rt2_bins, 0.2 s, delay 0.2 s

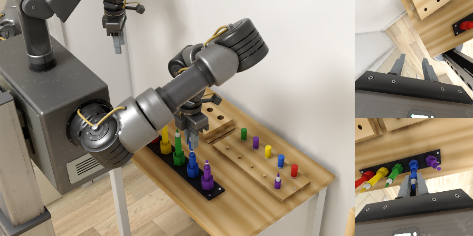R 398 -132 140, 0 0 -100, 1 -100 0, 18. L 450 336 231, 1 0 -100, -68 -73 0, 45. Base. Camera -373 -1194 1316, 44 64 -64, 80 -59 -5

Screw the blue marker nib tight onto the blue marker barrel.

0 128 128 120 128 128 128 230 128 128 128 128 128 128 151 128 128 128
